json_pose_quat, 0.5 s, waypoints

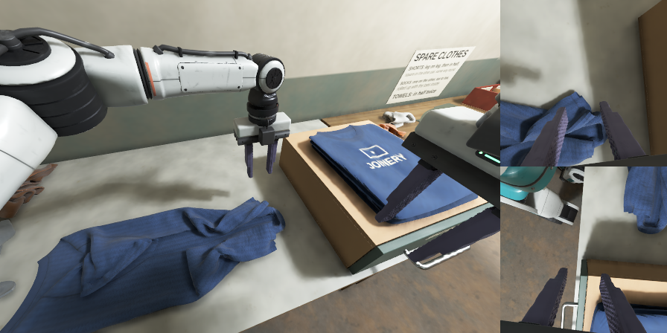R 266 -227 1049, 0 -1 -100, 97 24 0, 49. L 507 -29 943, -1 0 -100, 28 -96 0, 49. Base. Head 0 43. Camera 153 0 1290, 73 0 -68, 0 -100 0
{"right": {"position": [0.266, -0.227, 1.049], "rotation": [0.003, 0.617, 0.787, -0.002], "gripper": 0.049}, "left": {"position": [0.507, -0.029, 0.943], "rotation": [0.002, 0.990, 0.141, -0.003], "gripper": 0.049}, "base": [0.000, 0.000, 0.000], "head": [-0.001, 0.752]}

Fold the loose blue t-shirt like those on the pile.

{"right": {"position": [0.291, -0.160, 1.009], "rotation": [-0.003, 0.417, 0.909, 0.000]}, "left": {"position": [0.506, -0.021, 0.923], "rotation": [0.001, 0.990, 0.141, -0.003], "gripper": 0.046}, "head": [-0.003, 0.752]}
